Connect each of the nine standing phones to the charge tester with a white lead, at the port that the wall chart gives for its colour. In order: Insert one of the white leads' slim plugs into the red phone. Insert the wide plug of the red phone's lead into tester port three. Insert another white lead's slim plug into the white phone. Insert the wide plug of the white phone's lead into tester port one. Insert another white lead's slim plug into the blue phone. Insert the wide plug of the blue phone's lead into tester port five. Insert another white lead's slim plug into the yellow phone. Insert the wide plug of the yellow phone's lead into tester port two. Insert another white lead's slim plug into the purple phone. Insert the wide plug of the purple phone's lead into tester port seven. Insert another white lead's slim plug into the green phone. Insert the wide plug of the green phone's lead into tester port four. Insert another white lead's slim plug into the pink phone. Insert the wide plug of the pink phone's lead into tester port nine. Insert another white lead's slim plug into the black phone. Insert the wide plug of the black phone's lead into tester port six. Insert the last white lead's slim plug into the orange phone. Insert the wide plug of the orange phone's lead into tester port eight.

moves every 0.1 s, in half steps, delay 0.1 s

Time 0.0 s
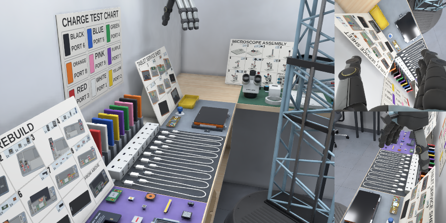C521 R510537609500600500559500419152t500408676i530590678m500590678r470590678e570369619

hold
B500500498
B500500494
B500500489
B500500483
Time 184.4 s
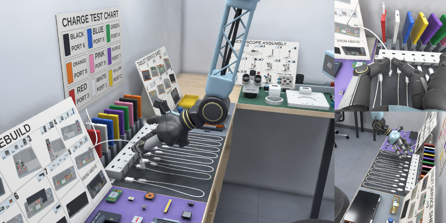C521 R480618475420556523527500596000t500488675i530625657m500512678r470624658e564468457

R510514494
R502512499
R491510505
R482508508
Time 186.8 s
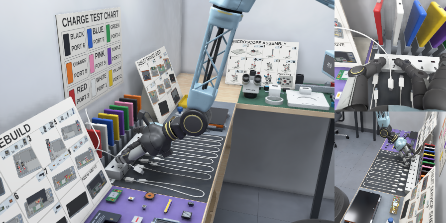C521 R467628479420556523527500596025t500475676i530625657m500523678r470624658e556479461

R540484489497500495500e517468493
R539488492496500489500
R539492492496500484500
R540490489496500484500
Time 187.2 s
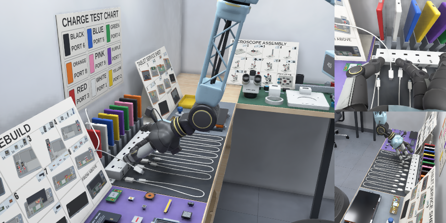C521 R475626477423560521527500596028t500473676i530625657m500524678r470624658e560474459

R540490489496502484500
R536492491497502486500
R522494494497500490500
R508498498
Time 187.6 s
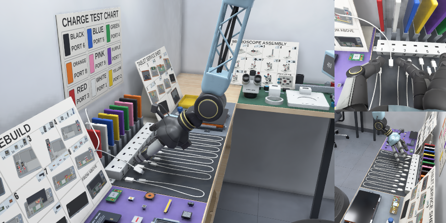C521 R483624475430568520527500596028t500473676i530625657m500524678r470624658e563466460

hold
hold
hold
hold
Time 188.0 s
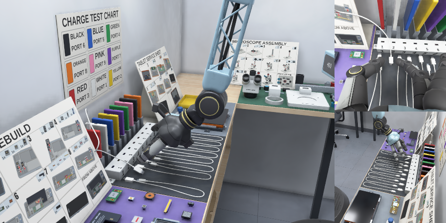C521 R485624475431570519527500596028t500473676i530625657m500524678r470624658e564465461

R494504501505504488500t500503500m500497500
R489510501508508477500t500505499i500498502m500492498r500499500
R487510498507508475500t500501500i500501500m500499500r500501499
R489508501505508476500t500503499i500500501m500496499r500501499
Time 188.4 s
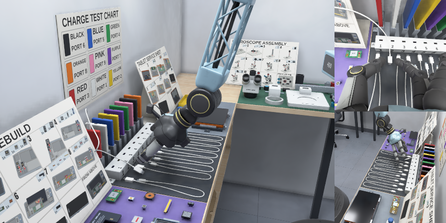C521 R483626475439575524530494595021t500476676i530624657m500520677r470622659e566465456

R493510504504508479500t500501500m500501501r500505496
R497510502505508484500
R495504498503506489500i500501499r500502498
R494502497502504492500m500501500
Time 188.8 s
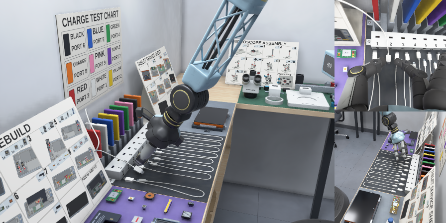C521 R482628476451582529534488593020t500477675i530624658m500520678r470625657e572472437

R495504503503504489500
R491502496505504488500e561616380
R487500493506506483500e549618408
R486506499508508477500e525612442
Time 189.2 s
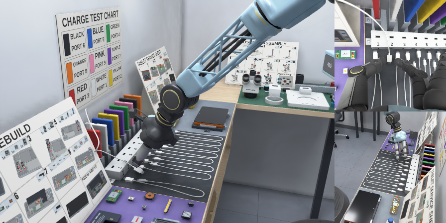C521 R480628475459586531535484592021t500477675i530625657m500521678r470625657e583490414

R486512503508510473500e501598474
R488514502508510473500
R489514504508510473500
R486514503508510473500
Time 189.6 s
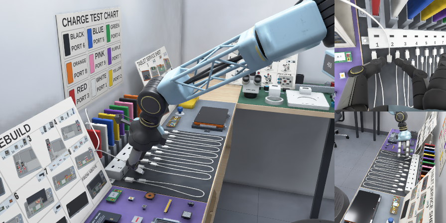C521 R478631475479590538537471588021t500477675i530625657m500521678r470625657e585510407

R485514502506510474500
R488512502505508476500
R492506502501504486500
hold
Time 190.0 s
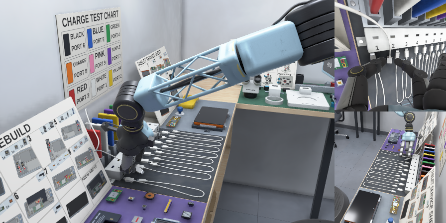C521 R476633475498590543537460584021t500477675i530625657m500521678r470625657e578522412

hold
R501500502500500500500
hold
hold
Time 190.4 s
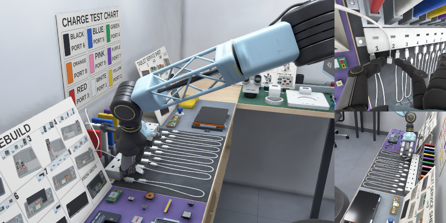C521 R476634475499590543537460584021t500477675i530625657m500521678r470625657e576522414

R500498500
hold
R500502500501500502500
R499508503506502506500
R498512505508502507500
R498514505
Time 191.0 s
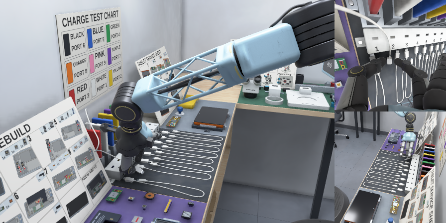C521 R476634476498590544538460583021t500477675i530625657m500521678r470625657e577524413

R498510505
R498506505501500502500
R502504503
hold
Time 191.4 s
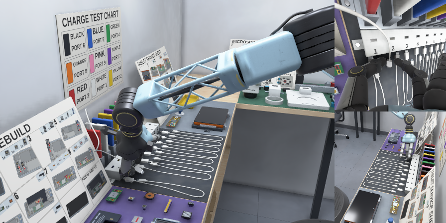C521 R475636477496588547539458582021t500477675i530625657m500521678r470625657e578526413

R500500500
hold
hold
Rt500502500m500498500
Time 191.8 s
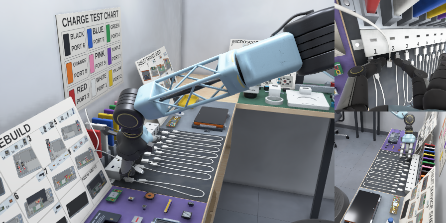C521 R475637477496588547539458582021t500477675i530625657m500521678r470625657e578527412

Rt500504500m500495500
hold
Rt500504500m500495500
Rt500504500m500495500
